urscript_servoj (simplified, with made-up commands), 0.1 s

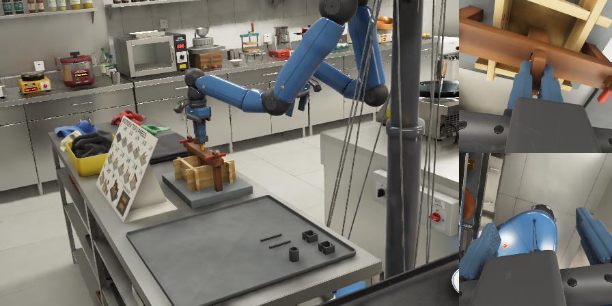R joints 20 -21 140 0 -104 -1, 324 -302 200, 24 -8 -97, -32 -95 0, 94. L joints -10 29 79 0 -109 -119, 594 121 196, 0 0 -100, -77 64 0, 13. Torso joints 834. Base. Camera -110 1787 719, 32 -90 -31, -95 -31 -7
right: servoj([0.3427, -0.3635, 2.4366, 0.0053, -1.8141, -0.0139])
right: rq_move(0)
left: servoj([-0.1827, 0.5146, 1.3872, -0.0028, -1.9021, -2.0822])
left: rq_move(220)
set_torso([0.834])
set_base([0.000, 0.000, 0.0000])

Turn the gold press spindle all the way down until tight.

right: servoj([0.3418, -0.3618, 2.4354, 0.0048, -1.8150, -0.0132])
left: servoj([-0.1839, 0.5127, 1.3838, -0.0024, -1.8955, -2.5795])
left: rq_move(255)
set_base([0.000, 0.000, 0.0001])
